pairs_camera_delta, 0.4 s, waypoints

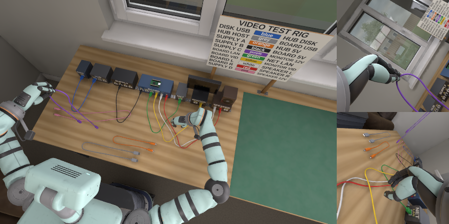R 55 70 989, 3 32 95, -97 -23 11, 20, tips 13 23 104, 20 56 105, 6 56 106. L -402 -75 656, 18 -28 94, -46 82 34, 0, tips 13 -34 105, 20 -38 104, 6 -40 106. Base. Camera 1792, -1 -38 -93

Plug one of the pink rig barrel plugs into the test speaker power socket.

R: position x=+1 y=+0 z=+0 rotation rx=+0.0 ry=-0.1 rz=+0.1 grip=+1 thumb thumb_x=+0 thumb_y=-1 thumb_z=+0 index index_x=+0 index_y=+0 index_z=+0 middle middle_x=+0 middle_y=+1 middle_z=+0 | L: position x=+1 y=+0 z=+0 rotation rx=+0.0 ry=-0.1 rz=+0.1 grip=+1 thumb thumb_x=+1 thumb_y=-13 thumb_z=-4 index index_x=-1 index_y=+2 index_z=-1 middle middle_x=-2 middle_y=+6 middle_z=-3 | base forward=-27 left=+39 turn_left=+0.3
